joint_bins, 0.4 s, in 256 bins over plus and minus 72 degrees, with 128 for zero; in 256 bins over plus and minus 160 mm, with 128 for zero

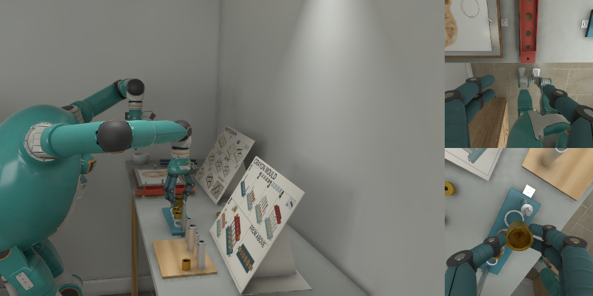R joints 106 80 -77 109 -80 85 18, 480 -264 929, 0 0 -100, -82 -57 0, 27, tips 0 -23 144, 12 21 146, -12 21 146. L joints 124 77 -69 130 -61 93 -7, 344 160 1039, 0 -1 -100, 0 -100 1, 70, tips 0 44 146, 12 -43 147, -12 -43 147. Torso joints 416. Camera 304 -1698 1392, 21 96 -19, 98 -21 4

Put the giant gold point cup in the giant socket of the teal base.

120 122 125 125 120 120 129 25 128 128 128 128 128 128 128 128 128 128 128 128 128 128 128 128 141 128 128 128 128 128 128 128 128 128 128
